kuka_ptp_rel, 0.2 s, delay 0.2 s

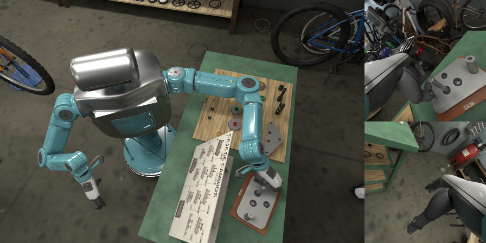R joints 31 42 -23 144 31 -107 48, 425 -226 17, -10 0 -100, 100 0 -10, 96, tips 15 -12 123, 21 106 124, 4 106 125. L joints 108 66 -86 93 55 -81 72, 620 461 137, 5 0 -100, -73 -68 -4, 12, tips 17 -28 107, 17 -66 108, 6 -44 74. Torso joints 170. Base. Camera 740 138 1026, -49 8 -87, 26 96 -6

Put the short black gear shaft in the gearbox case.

L: PTP_REL {A1 0.31, A2 8.19, A3 1.92, A4 4.92, A5 2.17, A6 0.88, A7 -4.96}
L: GRIP(13.0)
